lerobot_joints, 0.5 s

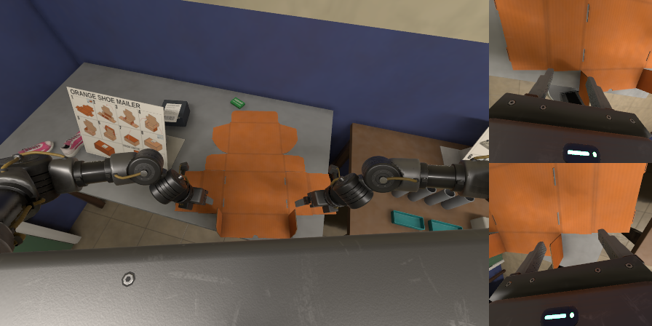R joints 47 54 -96 118 -40 -39 126, 343 -256 119, 18 22 -96, 11 -97 -20, 100. L joints 50 35 -93 111 -54 -41 134, 371 141 117, 13 -25 -96, -25 -95 21, 63. Torso joints 944. Base. Camera 115 -3 842, 49 -2 -87, -5 -100 0
{"right_j1.pos": 47.2, "right_j2.pos": 53.7, "right_j3.pos": -96.0, "right_j4.pos": 117.8, "right_j5.pos": -40.3, "right_j6.pos": -39.2, "right_j7.pos": 125.7, "right_grip.pos": 91, "left_j1.pos": 50.0, "left_j2.pos": 34.8, "left_j3.pos": -92.9, "left_j4.pos": 110.8, "left_j5.pos": -54.5, "left_j6.pos": -40.6, "left_j7.pos": 134.2, "left_grip.pos": 57, "t1.pos": 944.2, "forward.pos": 0.0, "left.pos": 0.0, "turn_left.pos": 0.0}

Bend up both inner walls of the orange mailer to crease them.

{"right_j1.pos": 46.9, "right_j2.pos": 50.4, "right_j3.pos": -95.1, "right_j4.pos": 94.3, "right_j5.pos": -39.7, "right_j6.pos": -29.5, "right_j7.pos": 121.9, "right_grip.pos": 91, "left_j1.pos": 50.3, "left_j2.pos": 32.7, "left_j3.pos": -94.2, "left_j4.pos": 87.8, "left_j5.pos": -49.7, "left_j6.pos": -33.2, "left_j7.pos": 126.5, "left_grip.pos": 91, "t1.pos": 944.0, "forward.pos": 0.0, "left.pos": 0.0, "turn_left.pos": 0.0}
